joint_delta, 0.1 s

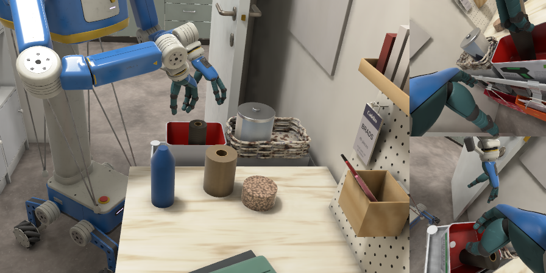R joints 40 39 -48 104 70 -73 -23, 469 -44 867, -8 -13 -99, 14 98 -14, 35, tips 15 22 125, 21 72 126, 4 72 126. L joints -5 20 -23 126 0 -81 29, 443 158 823, 0 0 -100, -100 0 0, 96, tips 15 12 123, 21 -106 124, 4 -106 125. Torso joints 647. Base. Camera 1050 -935 1420, -41 75 -52, 86 51 6

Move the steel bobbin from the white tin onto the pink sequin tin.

R518509514521518477520499t500500500i500500500m500500500 L501500501503501496499500 T474 B500500500
